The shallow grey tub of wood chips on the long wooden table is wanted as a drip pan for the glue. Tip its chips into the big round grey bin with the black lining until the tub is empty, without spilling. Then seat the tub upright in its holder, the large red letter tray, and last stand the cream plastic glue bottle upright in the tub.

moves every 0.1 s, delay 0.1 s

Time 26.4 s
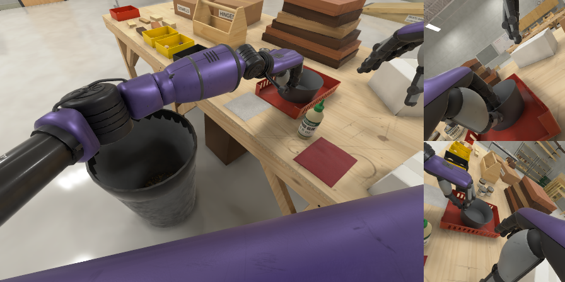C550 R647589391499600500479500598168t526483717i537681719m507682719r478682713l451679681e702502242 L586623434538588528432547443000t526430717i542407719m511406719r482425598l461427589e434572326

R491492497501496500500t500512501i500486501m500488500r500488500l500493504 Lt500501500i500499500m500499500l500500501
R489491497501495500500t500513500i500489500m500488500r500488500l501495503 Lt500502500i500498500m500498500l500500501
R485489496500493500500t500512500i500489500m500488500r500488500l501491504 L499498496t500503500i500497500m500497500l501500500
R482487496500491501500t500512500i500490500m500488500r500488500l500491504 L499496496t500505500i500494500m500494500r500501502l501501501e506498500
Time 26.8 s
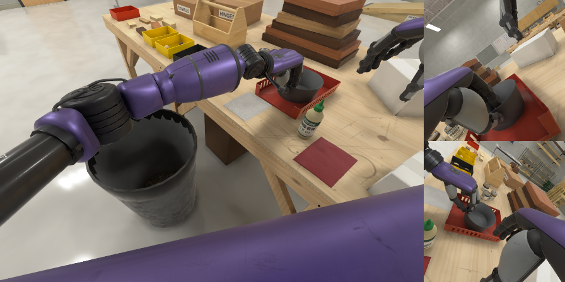C550 R642585390500600501472499596137t526500718i537663720m507665719r478665713l452669686e702504243 L586623434538588528433547443003t526433717i542404719m511403719r482425598l461427590e434572327

R479485496500490501500t500513500i500490500m500488500r500488500l500494503 L500492497t500515500i500486500m500486500r501504505l501503506
R477483495501490501500t500511500i500490500m500489500r500489500l500492503 L500486497t500521500i500479500m500480499r500503511l502504509
R475483494501489501500i500497500m500498500r500495500l501492503 L500479496t500525500i500476500m500479499r500501508l501501505
R474483494500488501500t500501500i500499500m500498500r500498500l500497501 L498474497t500525500i500477500m500477500r500501505l501500503
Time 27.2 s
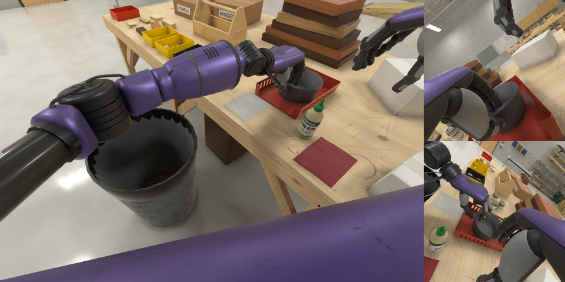C550 R633579389499600502457498590111t526514718i537651720m507652719r478651713l452656691e704509246 L586618434539588528433548443047t526455717i542382719m511382719r483428608l462430597e434568327

R474486495500488501500t500504500i500498500m500498500r500499500l500497500 L496470498i500483501m500483501r500500504l501500503
R475490495500489501500t500514500i500492500m500494500e504526538 L492471500499499501500i500491500l501500503e502482502
R475495494500489501500t500501500i500501500m500499500e504527537 L484473503r500500504l501500503e496473504
R475498493500488502500t500496500i500501500m500499500e504530538 L475474507499498502500r500500503l500500503e490474503
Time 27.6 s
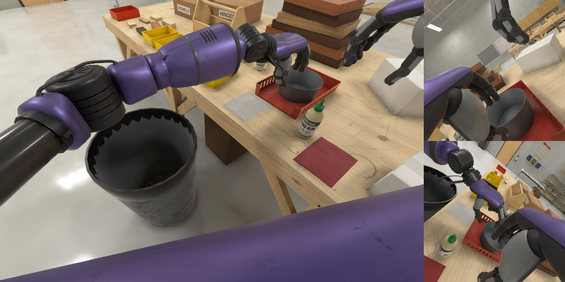C550 R621574387499600502442498581099t527523718i537647720m507648719r478651713l452653691e706516254 L582606435538588528433547442080t526471717i542365719m511365719r483428612l462430601e430558329

R476503494501489502500m500501500 L464478511498497503500r500501503e486482503
R478508494500489501500 L457482514497497503500r500501502l501501502e482491502
R477514494500489501500 L453483516497497503500e482494502
R478517493500490502500t500499500 L453484516497496503500l501501501
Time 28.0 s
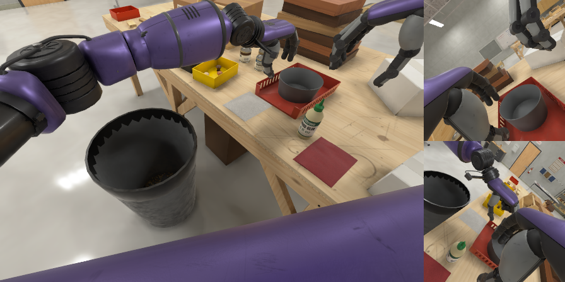C550 R611577386499600502429498570108t526516718i537650720m507649719r478650713l452653691e707525263 L565598442533590528435543438080t526472717i542365719m511365719r483430615l463431604e419549330

R483517492501492502500e499527528 L459485513497497503500
R487514492501493501500e498510520 L465487510498497503500
R488512493501493501500e496497517 L466487511498497503500
R486513494500493502500e495493518 L460487514498496504500
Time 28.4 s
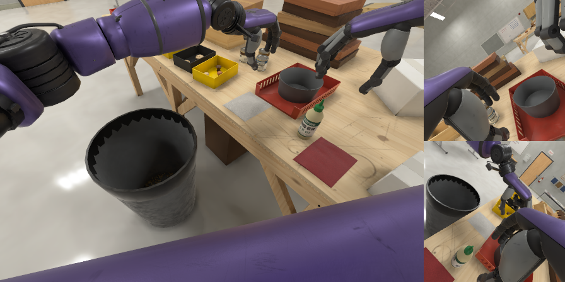C550 R603584385498600502421498561108t526515718i537650720m507649719r478650713l452653691e706526268 L549592448529592528437540434080t526472717i542365719m511365719r483430615l463432604e410545330

R486514495501494502500e495495518 L456486516498496504500
R489512495501495502500 L459485514498497503500
R491509494501496502500 L467488510498498503500
R495506495501497502500e496500514 L478492507499498502500
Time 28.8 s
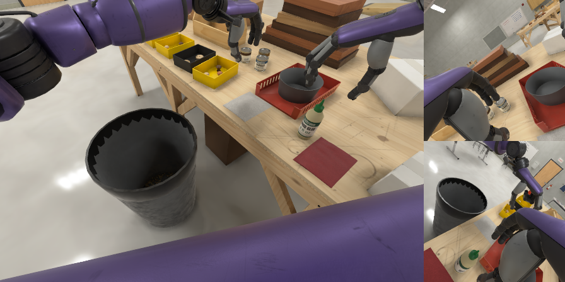C550 R598589384498600501416497555108t526515718i537650720m507649719r478650713l452653691e706527271 L533587454525593527438536430080t526472717i542365719m511365719r483430615l463432604e404542330

R497505495501498502500e496498512 L487495503499498502500
R500503495500499502500e496492509 L494498501
L499497499
hold
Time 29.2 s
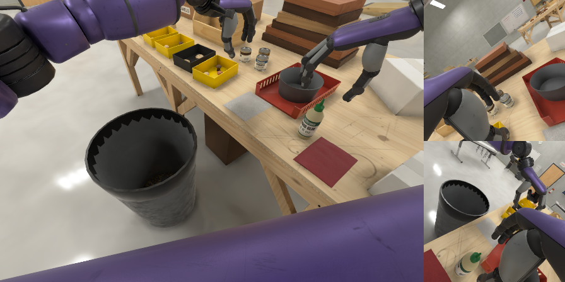C550 R595590384496600502415496552108t526515718i537650720m507649719r478650713l452653691e706531274 L527585456523594526439534429080t526472717i542365719m511365719r483430615l463432604e402540329

hold
hold
hold
R504499494 L500499497
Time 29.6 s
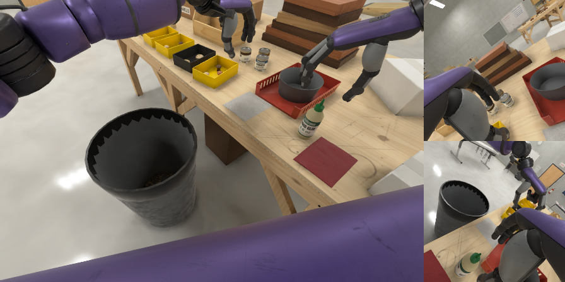C550 R595590384496600501415496552108t526515718i537650720m507649719r478650713l452653691e706532274 L528585456522594526439534429080t526472717i542365719m511365719r483430615l463432604e402540329

hold
hold
R505499494t500501500m500499500r500499500l500499500
R504502493t500509500i500492500m500491500r500491500l500491500e495477504
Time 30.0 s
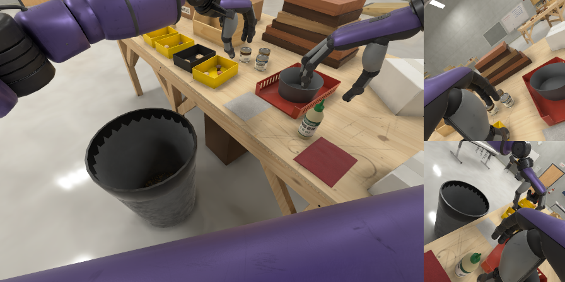C550 R595590384496600502415496552108t526515718i537650720m507649719r478650713l452653691e706532274 L528585456522594526439534429080t526472717i542365719m511365719r483430615l463432604e402540329

R503506491t500512500i500489500m500488500r500488500l500488500e495476503
R502512487t500511500i500489500m500488500r500488500l500489500e496477500
R500518485501500500500t500509500i500489500m500495500r500495500l500496500e498486499
R499523484t500502500i500494500m500495500r500495500l500496500e498493502
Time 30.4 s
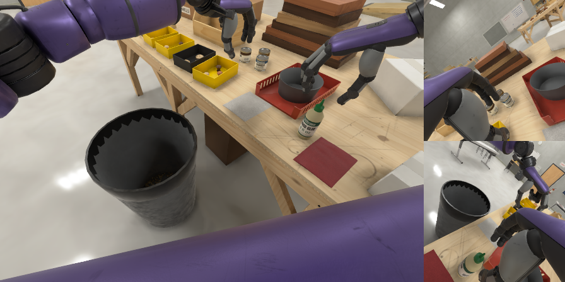C550 R594594381496600501415496552084t526527718i537638720m507636719r478637713l452640691e706530272 L528586456522594526439534429080t526472717i542365719m511365719r483430615l463432604e402540329

R499526484t500502500i500496500r500496500l500497500e500504504
R500527488t500499500i500498500m500499500e501520510
R500526491t500505499i500496499m500499499e502530514
R501526493t500502500i500500499m500499500
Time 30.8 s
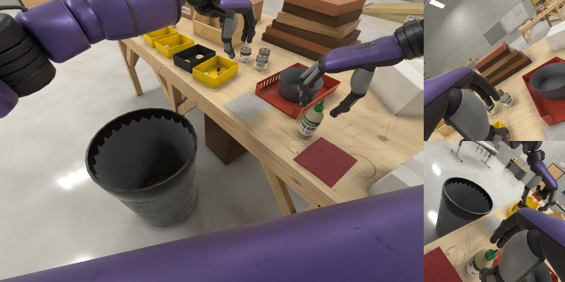C550 R593607378496600502415496553076t526530718i536631720m507633719r478633713l452637691e706526269 L528586456522594526439534429080t526472717i542365719m511365719r483430615l463432604e402540329

R500525495t500504500i500499500m500498500
R500521496t500500501i500502500m500499500
R501516496
R501511496t500499500i500501500
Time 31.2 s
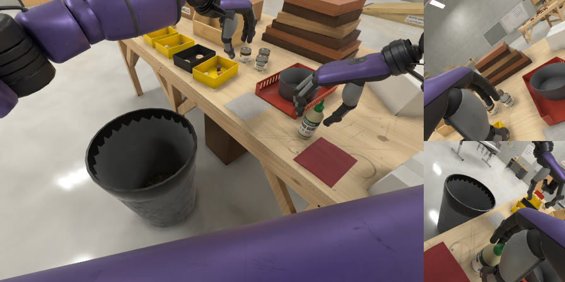C550 R593617377496600501415496553073t526532718i537632719m507632719r478633713l452637691e706527270 L528586456522594526439534429080t526472717i542365719m511365719r483430615l463432604e402540329

R500506496
R501502496501499500500
hold
hold
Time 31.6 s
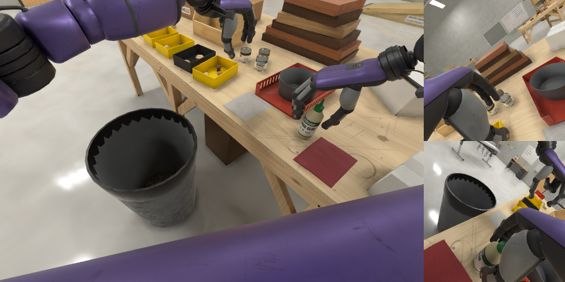C550 R593619378496600502415495552073t527532718i537632719m507632719r478633713l452637691e706527270 L528586456522594526439534429080t526472717i542365719m511365719r483430615l463432604e402540329

hold
hold
Rt500504500i500496500m500497500r500496500l500497500
Rt500505500m500496500r500495500l500496500
Rt500505500i500495500m500496500r500495500l500496500
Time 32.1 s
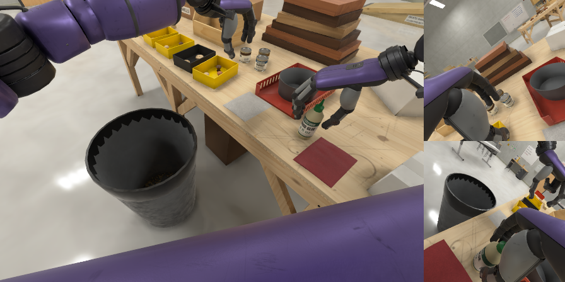C550 R593619378496600502415495552072t527533718i537631719m507631719r478632713l452636691e706527270 L528586456522594526439534429080t526472717i542365719m511365719r483430615l463432604e402540329

Rt500504500i500496500m500496500r500495500l500496500
Rt500504500i500496500m500496500r500495500l500496500
Rt500504500i500496500m500496500r500495500l500495500
Rt499504500i500496500m500496500r500495500l500495500
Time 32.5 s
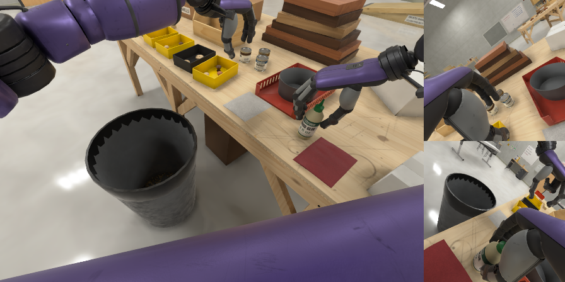C550 R593619378496600502415495552059t527539718i536624719m507625719r478624713l452630691e706527270 L528586456522594526439534429080t526472717i542365719m511365719r483430615l463432604e402540329

Rt499499500i500496500m500496501r500495500l500495500
Ri500496500m500496500r500495500l500495500
Ri500501500m500495500r500495500l500495500
Rm500495500r500495500l500495500
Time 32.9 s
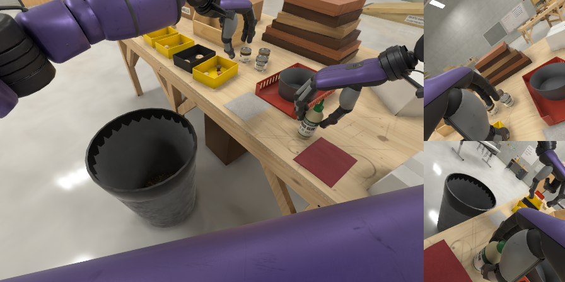C550 R593619378496600502415495552055t526539718i536620719m507619719r478618713l452623691e706527270 L528586456522594526439534429080t526472717i542365719m511365719r483430615l463432604e402540329

Rm500496500r500495500l500495500
Rm500495500r500495500l500495500
Rt500505500i500499500m499500500r500501500l500499500
Rt501510498i500496499m500499499
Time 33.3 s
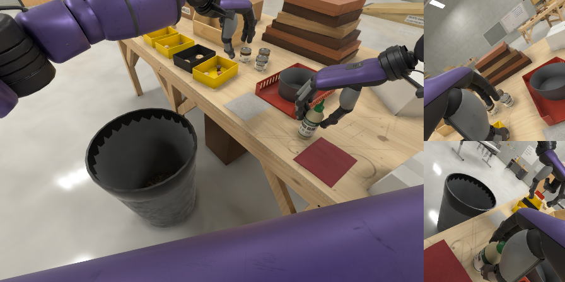C550 R593619378496600502415495552054t526538718i537623719m507614719r478611713l452617691e706527270 L528586456522594526439534429080t526472717i542365719m511365719r483430615l463432604e402540329

Rt501515497i500494499m500499499
Rt501513497i500494499m500496498
Rt500512498i500493499m500494498r500499500l500499500
Rm500493498
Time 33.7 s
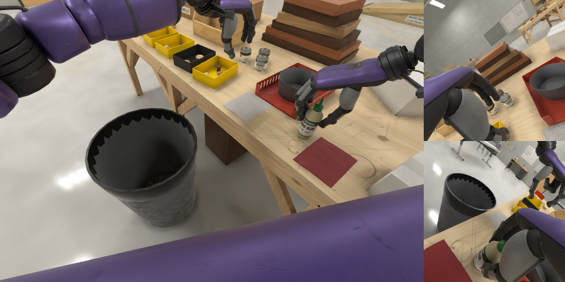C550 R593619378496600502415495552049t527543717i537621719m507617719r478615713l452618691e706527270 L528586456522594526439534429080t526472717i542365719m511365719r483430615l463432604e402540329

hold
hold
R501495496
R501490496
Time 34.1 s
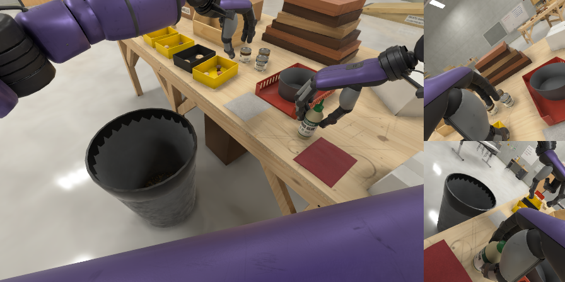C550 R593619378496600502415495552049t526542717i537620719m507615719r478614713l452617691e706527270 L528586456522594526439534429080t526472717i542365719m511365719r483430615l463432604e402540329

R501480496
R501473497
R502466500500500500500
R504465503500501500500e501544521
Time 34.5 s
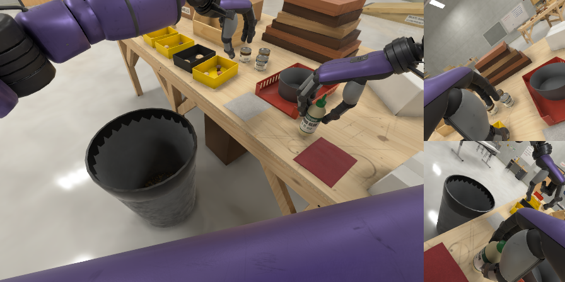C550 R593612378496600503415495552049t526543717i537620719m507615719r478614713l452617691e706526269 L528586456522594526439534429080t526472717i542365719m511365719r483430615l463432604e402540329

R506472504500501500500e498515518
R505482504499501500500e493488518
R502488504500501500500e493485517
R501489504501502500500e493488516
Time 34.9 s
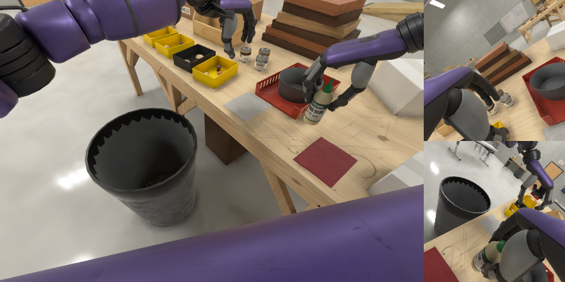C550 R594600382496600501416496554049t526543717i537620719m507615719r478613713l452617691e705524272 L528586456522594526439534429080t526472717i542365719m511365719r483430615l463432604e402540329

R504490504e494489513
R505489504501502501500
R504489504 L500498497
R504488507501503501500
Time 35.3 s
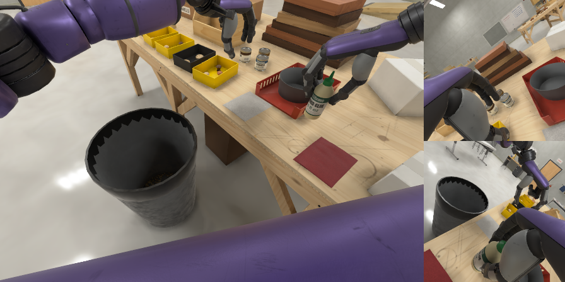C550 R594596385496600502417496556049t526543717i537620719m507615719r478613713l452617691e704523273 L528586456522594526439534429080t526472717i542365719m511365719r483430615l463432604e402540329

R505485519501505501500e487473521
R506482533501508501500e480460528
R508485544501510500500e474451533
R508491549502512500500e471454535
